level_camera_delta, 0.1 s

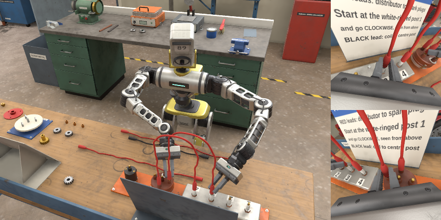R -11 936 835, 5 48 -87, -100 0 -6, 17. L 169 940 757, -69 48 -54, -62 0 79, 17. Base. Camera 1070, -2 58 82, 100 3 0

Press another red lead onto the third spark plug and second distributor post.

R498520498504501500483 L499525501504501496483 B500500500
